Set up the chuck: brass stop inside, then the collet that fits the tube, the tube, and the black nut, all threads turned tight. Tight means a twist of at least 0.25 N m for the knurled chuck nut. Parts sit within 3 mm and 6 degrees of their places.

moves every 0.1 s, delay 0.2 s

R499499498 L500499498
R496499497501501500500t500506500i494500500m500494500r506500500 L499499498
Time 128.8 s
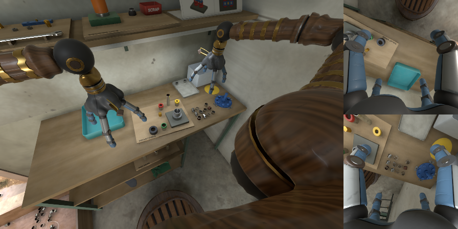C551 R558620425495600505600505501195t500390679i609500679m500609679r391500679e625529340 L441607333504600505504504400195t500610679i610500679m500390679r390500679e348536275

R491500496503502501500t500512500i489500500m500489500r511500500
R483501493506504501500t500511500i489500500m500489500r511500500 L498500498
R474502490508506501500t500508500i489500500m500489500r511500500e503508501 L498500497
R469502488510507502500t500505500i489500500m500489500r511500500e504514502 L497499496
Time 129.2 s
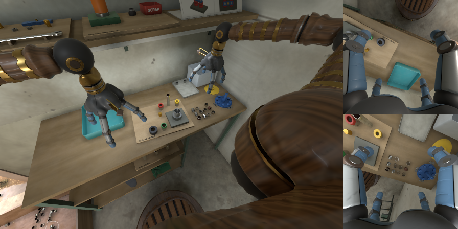C551 R554621424494599510600506497178t500401679i599500679m500599679r401500679e625528339 L440607333504600504504504400195t500610679i610500679m500390679r390500679e348536275

R469504488510508503500t500505500i489500500m500489500r511500500 L497499496
R469504488510508503500t500506500i489500500m500489500r511500500 L496499495
R468504488510507504500t500507500i489500500m500489500r511500500 L495500495
R468504488510507504500t500508500i489500500m500489500r511500500 L495500495
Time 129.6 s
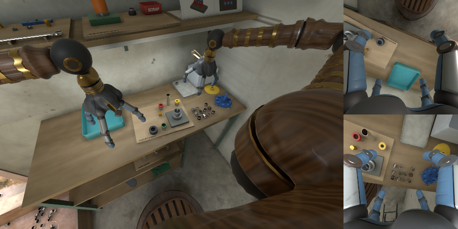C551 R539623420493596528598512485155t500410679i584500679m500584679r416500679e626529340 L439607331504600504504504400195t500610679i610500679m500390679r390500679e347536274

R469505489510507504500t500508500i489500500m500489500r511500500 L495499494
R469506489510507504500t500509500i489500500m500489500r511500500 L495499494
R469508488510507505500t500509500i489500500m500489500r511500500 L494500494
R469509489507507505500t500509500i488500500m500488500r512500500 L494500494
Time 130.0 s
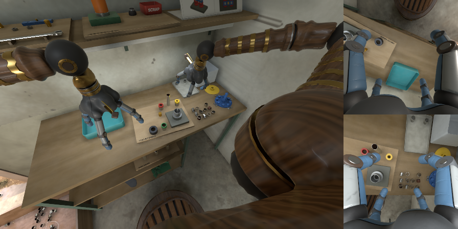C551 R527625417491591541596519478134t500419679i572500679m500572679r428500679e622529344 L437607330504600505504504400195t500610679i610500679m500390679r390500679e346536271

R469509490503507504500t500509500i488500500m500488500r512500500 L494499494
R469510490498507502500t500510500i488500500m500488500r512500500 L494499494
R470510490493507502500t500511500i487500500m500487500r513500500 L494500494
R470511491490507501500t500512500i487500500m500487500r513500500 L494500494
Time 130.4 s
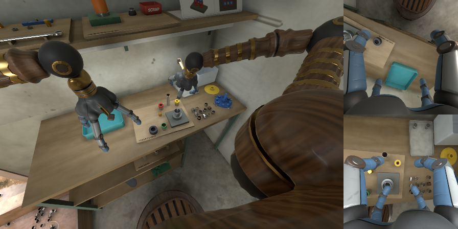C551 R513630413491588546591526469108t500431679i558500679m500558679r442500679e615535353 L435607328504600505504504400195t500610679i610500679m500390679r390500679e344537268

R471512491489507501500t500513500i488500500m500488500r512500500 L494499494
R471514491489507501500t500513500i494500500m500494500r506500500 L494499494
R472515492489507500500t500513499i496500499m500496499r504500499 L495499494
R473517492489507500500t500504499i493500498m500493498r507500498 L495499495
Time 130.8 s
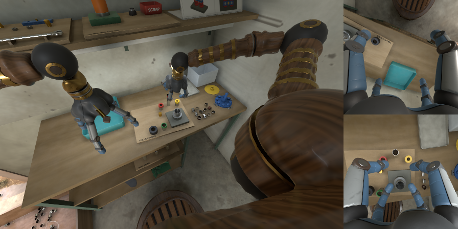C551 R500636409494594533587521455078t500447679i545500679m500545679r455500679e603540364 L432607326504600505504504400195t500610679i610500679m500390679r390500679e342537265

R474518493490507500500t500512495i479500492m500479492r521500492 L495499495
R475519493490507500500t500504500i500500501m500500501r500500501 L496500495
R476520493489507499500t500508499i493500498m500493498r507500498 L496500495
R479522494490507499500t500513496i486500494m500486494r514500494 L497499496
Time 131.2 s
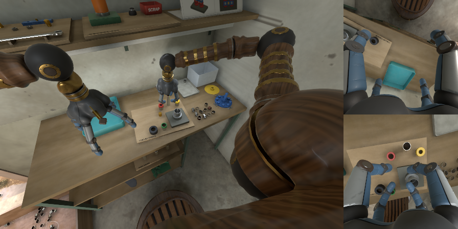C551 R489645406497599517581513442053t500459676i532500675m500532675r468500675e590548372 L430607324504600505504504400195t500610679i610500679m500390679r390500679e341537263

R481522495491507499500t500498502i507500502m500507502r493500502 L497499497
R486518495493506499500t500494503 L498500497
R490512496495504499500
R495505498 L500499498
